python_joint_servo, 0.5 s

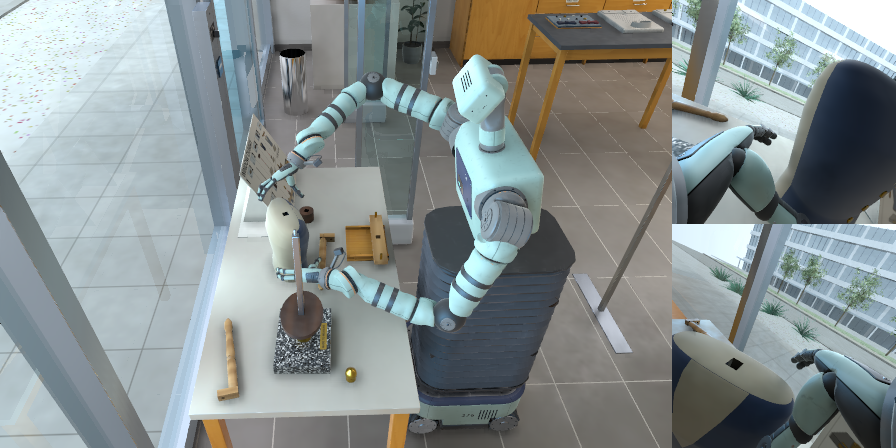R joints 106 56 -104 86 -96 22 -137, 647 -91 222, 4 38 -93, 94 29 16, 81, tips 13 -26 93, 18 105 94, 4 105 95. L joints 26 12 -14 91 41 -34 70, 599 57 84, 33 -88 -34, -94 -35 0, 81, tips 12 27 93, 18 -105 94, 3 -106 95. Torso joints 206. Base. Camera 501 1137 1142, -1 -77 -64, -100 3 -1
right.servo_j([1.855, 0.973, -1.811, 1.506, -1.679, 0.392, -2.386])
right.gripper.move(0.081)
right.move_thumb(0.013, -0.026, 0.093)
right.move_index(0.018, 0.105, 0.094)
right.move_middle(0.004, 0.105, 0.095)
left.servo_j([0.448, 0.208, -0.250, 1.595, 0.711, -0.590, 1.215])
left.gripper.move(0.081)
left.move_thumb(0.012, 0.027, 0.093)
left.move_index(0.018, -0.105, 0.094)
left.move_middle(0.003, -0.106, 0.095)
torso.move(0.206)
base.move(0.000, 0.000, 0.000)

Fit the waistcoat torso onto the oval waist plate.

right.servo_j([1.790, 0.887, -1.828, 1.473, -1.939, 0.343, -2.117])
right.move_middle(0.004, 0.106, 0.095)
left.servo_j([0.524, 0.142, -0.310, 1.448, 0.575, -0.492, 1.269])
left.move_thumb(0.012, 0.026, 0.093)
left.move_middle(0.003, -0.105, 0.095)
